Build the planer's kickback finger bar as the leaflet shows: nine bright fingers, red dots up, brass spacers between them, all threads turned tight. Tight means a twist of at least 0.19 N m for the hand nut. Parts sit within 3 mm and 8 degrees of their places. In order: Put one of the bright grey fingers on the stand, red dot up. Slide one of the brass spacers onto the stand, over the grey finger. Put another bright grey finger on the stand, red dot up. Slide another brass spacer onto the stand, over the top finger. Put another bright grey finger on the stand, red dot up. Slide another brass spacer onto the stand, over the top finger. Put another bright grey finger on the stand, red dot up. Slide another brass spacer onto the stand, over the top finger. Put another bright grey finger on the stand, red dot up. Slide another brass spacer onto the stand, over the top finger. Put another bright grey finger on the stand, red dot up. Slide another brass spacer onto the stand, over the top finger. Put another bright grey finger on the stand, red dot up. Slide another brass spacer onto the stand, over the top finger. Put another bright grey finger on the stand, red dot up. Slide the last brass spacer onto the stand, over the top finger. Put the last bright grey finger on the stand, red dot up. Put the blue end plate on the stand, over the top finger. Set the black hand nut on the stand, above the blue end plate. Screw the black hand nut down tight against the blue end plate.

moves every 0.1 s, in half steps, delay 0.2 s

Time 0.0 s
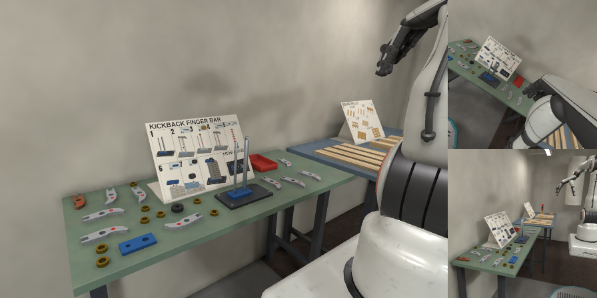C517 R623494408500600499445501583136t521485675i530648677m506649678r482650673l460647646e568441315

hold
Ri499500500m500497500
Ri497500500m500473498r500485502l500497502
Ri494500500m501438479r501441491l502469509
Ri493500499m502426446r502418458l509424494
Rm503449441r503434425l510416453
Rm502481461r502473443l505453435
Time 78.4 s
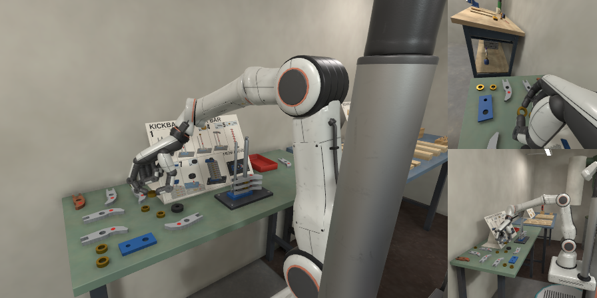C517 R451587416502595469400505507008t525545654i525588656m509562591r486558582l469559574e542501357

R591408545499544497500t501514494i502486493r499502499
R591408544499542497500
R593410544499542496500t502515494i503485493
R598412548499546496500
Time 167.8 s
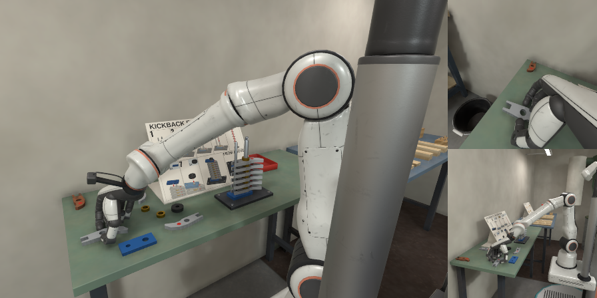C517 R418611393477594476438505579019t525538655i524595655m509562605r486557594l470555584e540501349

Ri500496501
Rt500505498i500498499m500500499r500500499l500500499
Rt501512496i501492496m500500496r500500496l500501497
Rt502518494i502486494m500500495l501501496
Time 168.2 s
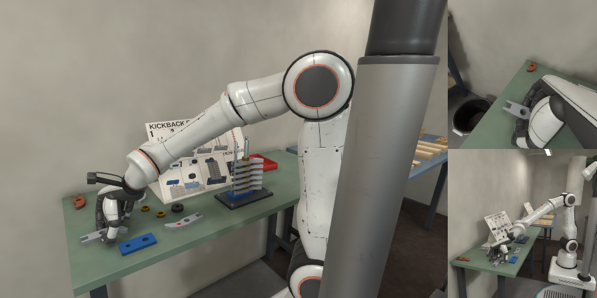C517 R418611393477594476438505579018t524537655i525591656m509562605r486557594l470555584e540501349

Rm500500495r500500496l501501496
R503496499t502517494i503484494m500500496r500500496l501501497
R503484499m500500496r500500496l501501497
R504466499t501515495m500500496r500501496l500501497
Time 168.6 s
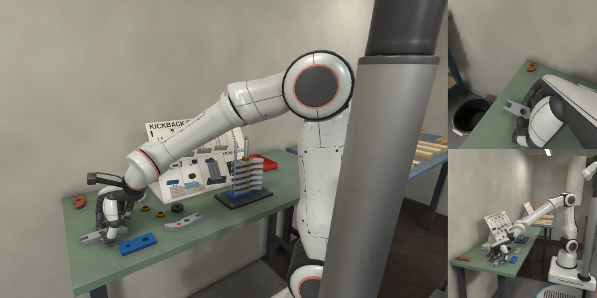C517 R418611393477594476438505579014t524541653i525591655m509562599r486557590l470557580e540501349

R504446501t501512496i502487494m500500496r500501496l500501497
R516430509t501514495i502485493m500500496r500501496l500501497
R536412520t501516494i502484492m501501496r500501496l500501497
R559404533i503483492
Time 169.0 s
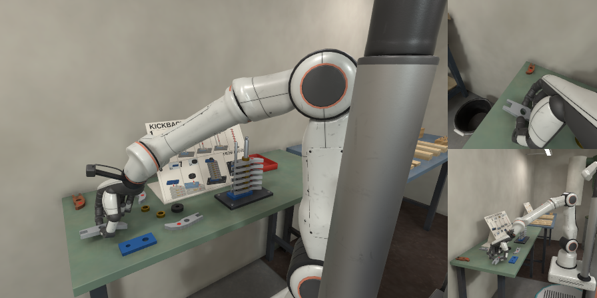C517 R419605393477594476439505579013t524541654i525591656m509562594r486558585l470558576e543500347

R580410546m500502498r499502498l500501498
R590420554
R595420557r499502499
R596420555
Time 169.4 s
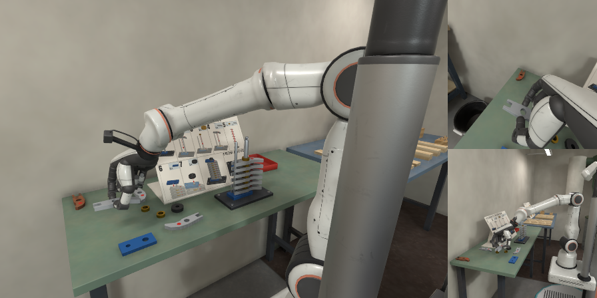C517 R430586400477594476439505579014t524541654i525590656m509563590r486559581l469559573e555500341

R595418557
R593422557
R595422557
R595424557
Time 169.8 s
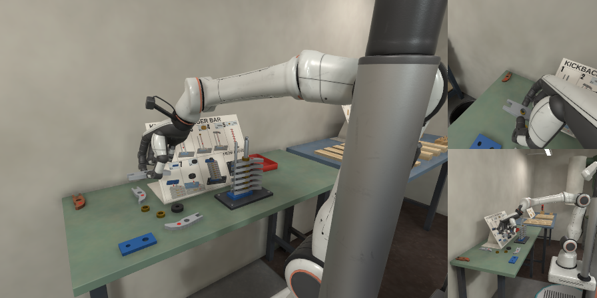C517 R450569412476594476439505579014t524541654i525590656m509564589r485561580l469560572e563501332

R597426558
R599432559501500496500
R602438562
R604446562
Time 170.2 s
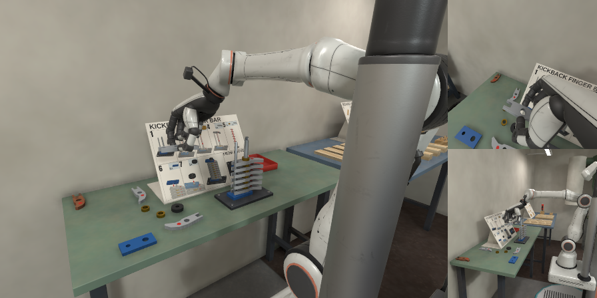C517 R470553424476594476439505579014t524541654i525590656m509564589r485561580l469560572e561502327

R607456565
R610468569499502497500
R610480569499504497500
R611494567499504497500
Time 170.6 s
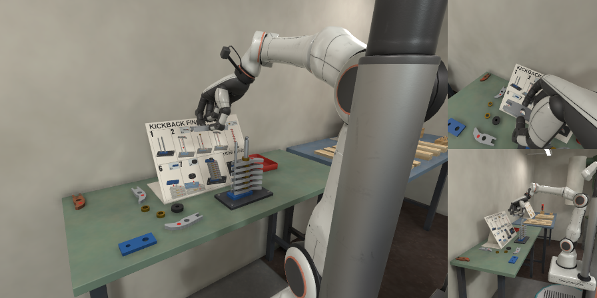C517 R493541438476594477439504579014t524541654i525590656m509564589r485561580l469560572e555501331

R602510562499504497500
R584516552499504496500
R562516536
R536512520501502498500
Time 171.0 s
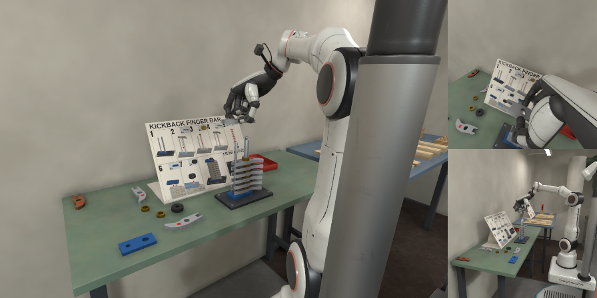C517 R515539452475594477442504581014t524541654i525590656m509564589r485561580l469560572e552500341

R515506507
hold
hold
hold
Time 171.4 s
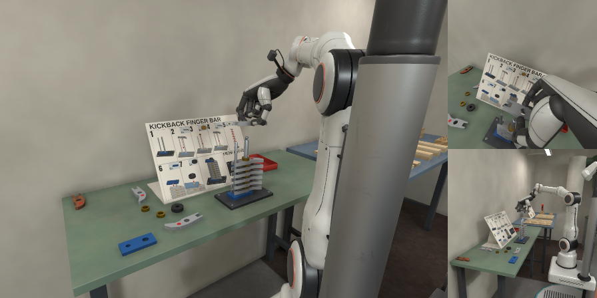C517 R524542457475594477443505582014t524541654i525590656m509564589r485561580l469560572e552500346

R500498500
hold
R498498499
hold
hold
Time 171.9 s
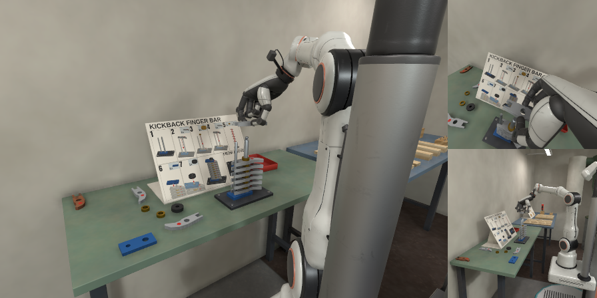C517 R524542457476594478443505582014t524541654i525590656m509564589r485561580l469560572e552500346

hold
R497514489501498498500
R493530481503494499500
R493536483
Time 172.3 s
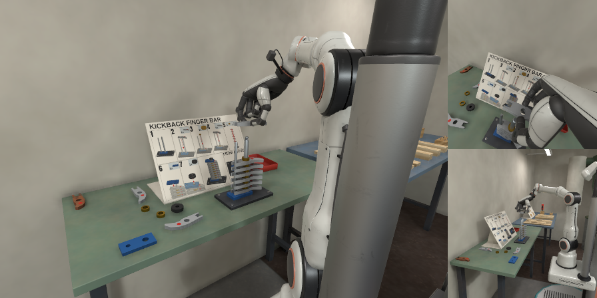C517 R524543457476595478443505582014t524541654i525590656m509564589r485561580l469560572e552500346

R497536491
R501532498
R500528500
R501524498
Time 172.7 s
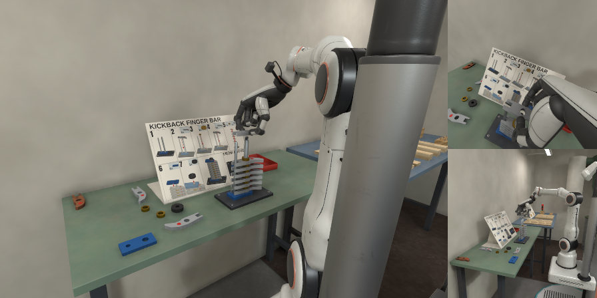C517 R523551454477595478441505580014t524541654i525590656m509564589r485561580l469560572e552500342

R501526498
R502530501
R502536501
R501546498
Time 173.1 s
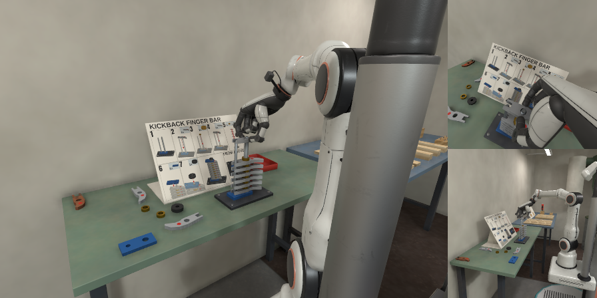C517 R523557454477595478441505580014t524541654i525590656m509564589r485561580l469560572e552500342

R500556500
R502550501
R503532499
R503514499
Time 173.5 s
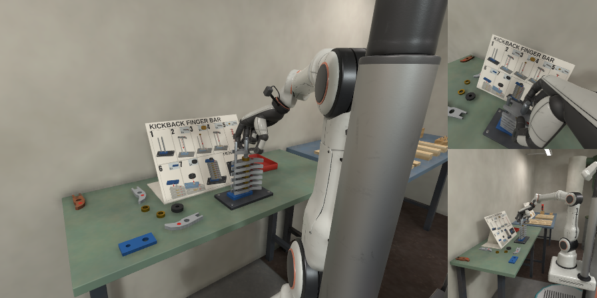C517 R523568454477595477441505580014t524541654i525590656m509564589r485561580l469560572e552500342

Rt500516494i504482491r500501499
hold
hold
R500500500t500512496i501486494
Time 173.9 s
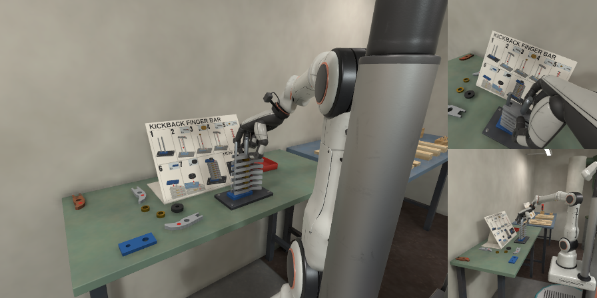C517 R523571454477595478441504580014t524541654i526590656m509564589r486561579l469560572e552500342

R502500501t500504499i500495498
Rt500499500i500501500
R504498501t500499500
Rt500499499i500502500
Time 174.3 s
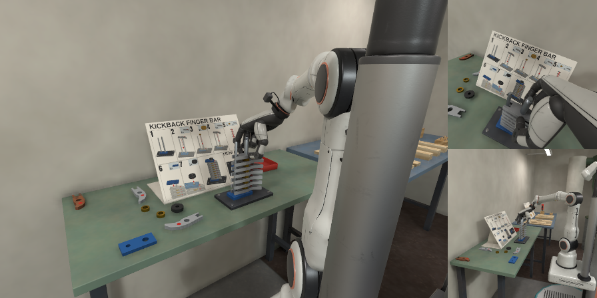C517 R523571454477595478441504580015t524540655i525591656m509564589r486561579l469560572e552500342

R504492501t500498500i500502500
R503474503t499496500i499504500
R503448503t500497500i500503500
R504414501i499503500m500498506r500498505l501498505
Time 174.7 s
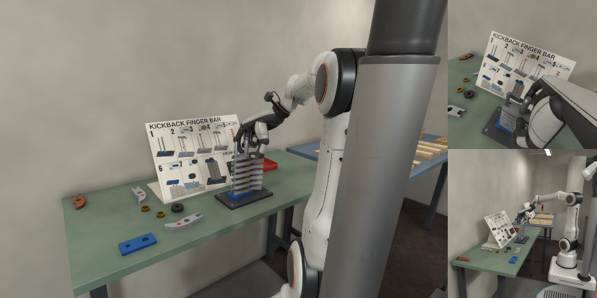C517 R524570455477595478441505580019t524538654i525594656m509564589r486561579l469560572e552500343

R498390499m500499508l500498504
R480386498500510500500m500500508r501497509l500497508
R459398497498522499500m500500508r500499506l500499505
R440434496498532499500m500499507r500500505l500501504
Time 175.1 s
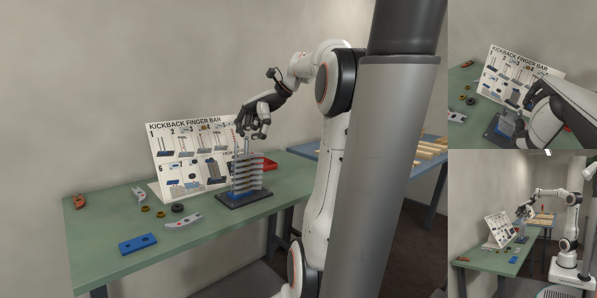C517 R524551456477595479442504581023t524535654i524597656m509563596r486559584l469558576e552500343

R430474497499540502500m500499505r499500503l501500502
R426498495501542503500i499500500r500500503l501500502
R431502493502542501500m500500501r500499502
R438506491502538501500m500500501r500499502l500499502
